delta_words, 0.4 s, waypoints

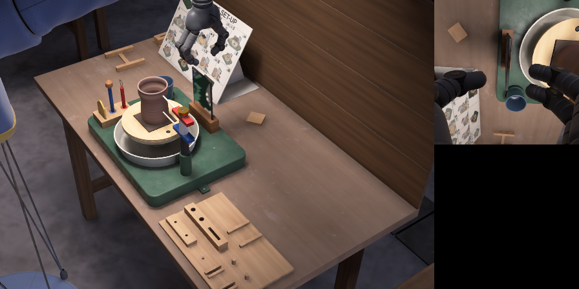R -45 1034 1614, 0 100 0, -83 0 -56, 54, tips 0 -38 164, 15 38 167, -15 38 167. Base. Camera 2106, 0 65 76, 100 0 0

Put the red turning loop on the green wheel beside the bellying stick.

R up 36 away 1 tipaway 0 open 7t500496503i500502502m500502502 B500500500
